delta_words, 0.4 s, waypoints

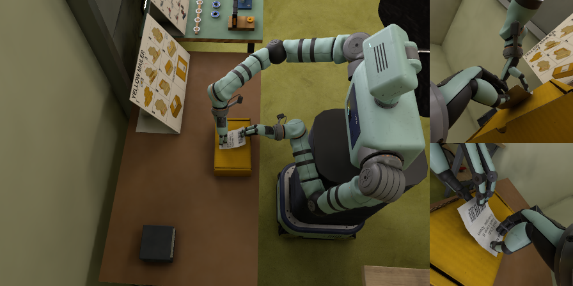R -18 1279 627, -1 100 0, -2 0 -100, 23, tips 12 22 104, 17 57 105, 4 57 105. L 62 1252 625, -85 52 -1, 51 84 18, 6, tips 11 -31 104, 18 -49 106, 3 -50 105. Base. Camera 2183, -4 90 43, 100 4 0

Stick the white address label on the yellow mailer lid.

R down 4 away 1 tipaway 0 open 1t500500500i500500500m500500500 L left 1 up 1 open 32t502522499i500489500m500491500 B500500500
